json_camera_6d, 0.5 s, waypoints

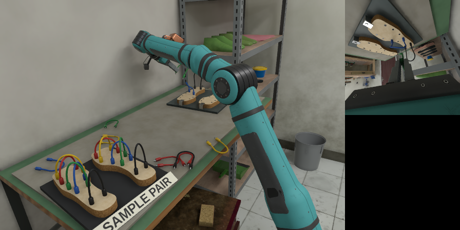R 16 -237 1316, 68 47 56, -46 -32 83, 10. Camera 490, -6 -92 -39
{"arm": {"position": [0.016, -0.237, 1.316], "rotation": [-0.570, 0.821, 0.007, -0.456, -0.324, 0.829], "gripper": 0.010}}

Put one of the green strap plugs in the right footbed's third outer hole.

{"arm": {"position": [0.046, -0.206, 1.349], "rotation": [-0.571, 0.821, 0.018, -0.445, -0.327, 0.834], "gripper": 0.000}}
